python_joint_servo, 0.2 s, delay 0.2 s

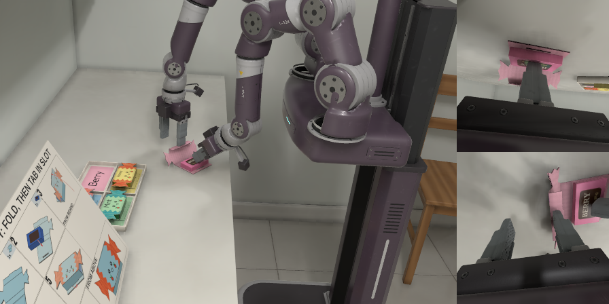R joints -6 52 6 105 1 18 -44, 453 -145 57, 1 0 -100, -76 64 0, 59. L joints -40 26 70 86 0 -48 0, 372 -76 34, 55 -46 -69, 64 76 0, 0. Torso joints 708. Base. Camera 337 1193 712, -4 -89 -46, -100 0 7
right.servo_j([-0.112, 0.900, 0.096, 1.828, 0.010, 0.312, -0.767])
right.gripper.move(0.059)
left.servo_j([-0.704, 0.462, 1.223, 1.495, 0.002, -0.843, 0.002])
left.gripper.move(0.000)
torso.move(0.708)
base.move(0.000, 0.000, 0.000)

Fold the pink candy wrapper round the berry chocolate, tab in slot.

right.servo_j([-0.056, 0.949, 0.067, 1.737, 0.002, 0.380, -0.814])
left.servo_j([-0.702, 0.482, 1.220, 1.482, 0.000, -0.824, 0.002])
torso.move(0.707)
